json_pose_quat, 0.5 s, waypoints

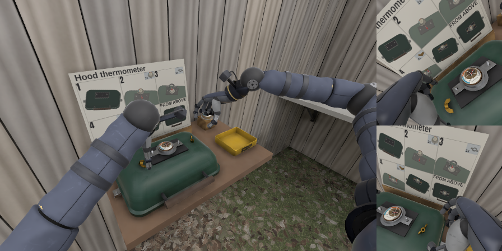R 566 -286 151, 6 45 -89, 99 -13 0, 44, tips 15 7 119, 15 87 120, 6 44 74, -10 40 66, -22 39 60. L 591 -44 117, 6 -1 -100, -98 21 -6, 70, tips 15 12 123, 16 -102 125, 7 -44 74, -10 -40 66, -22 -39 60. Camera 181 141 486, 62 -58 -53, -67 -74 2
{"right": {"position": [0.566, -0.286, 0.151], "rotation": [0.153, -0.730, -0.643, -0.175], "gripper": 0.044, "thumb": [0.015, 0.007, 0.119], "index": [0.015, 0.087, 0.120], "middle": [0.006, 0.044, 0.074], "ring": [-0.010, 0.040, 0.066], "little": [-0.022, 0.039, 0.060]}, "left": {"position": [0.591, -0.044, 0.117], "rotation": [0.020, -0.629, 0.777, -0.025], "gripper": 0.070, "thumb": [0.015, 0.012, 0.123], "index": [0.016, -0.102, 0.125], "middle": [0.007, -0.044, 0.074], "ring": [-0.010, -0.040, 0.066], "little": [-0.022, -0.039, 0.060]}}

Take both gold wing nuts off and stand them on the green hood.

{"right": {"little": [-0.021, 0.039, 0.060]}, "left": {"position": [0.592, -0.042, 0.111], "rotation": [0.068, -0.616, 0.785, 0.020], "gripper": 0.041, "thumb": [0.015, -0.010, 0.115], "index": [0.016, -0.083, 0.115], "middle": [0.007, -0.043, 0.074], "ring": [-0.010, -0.041, 0.066], "little": [-0.021, -0.039, 0.060]}}
